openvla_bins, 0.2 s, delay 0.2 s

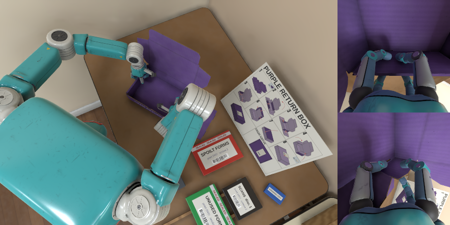R 79 -41 1040, 45 -49 75, 80 -14 -58, 41, tips 0 -27 123, 27 0 123, 0 27 123, -27 0 123. L -144 -184 1100, 1 33 94, 24 92 -32, 12, tips 0 14 118, 15 0 119, 0 -11 118, -11 0 117. Base. Camera 1018, -1 -33 -94

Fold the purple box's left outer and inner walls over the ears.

106 127 118 115 113 139 89 128 128 128 128 128 128 128 128 128 128 128 128 128 128 128 128 128 128 0 128 128 128 128 128 128 128 128 128 128 128 128 128 128 128
